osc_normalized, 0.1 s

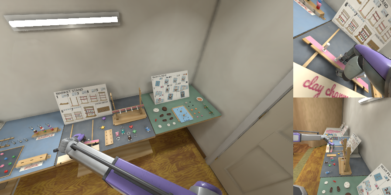R 459 698 18, 1 1 -100, 96 28 2, 21, tips 16 28 122, 21 64 123, 4 64 122, -12 62 119, -28 60 108. Base. Camera 54 176 877, 74 2 -67, 2 -100 0

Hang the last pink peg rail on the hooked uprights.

[0.021, -0.034, 0.069, 0.028, -0.006, 0.051, 0.88, 0.000, 0.000, 0.000, 0.000, 0.000, 0.000, 0.000, 0.000, 0.000, 0.000, 0.000, 0.000, 0.000, 0.000, 0.000, 0.000, 0.000, 0.000]
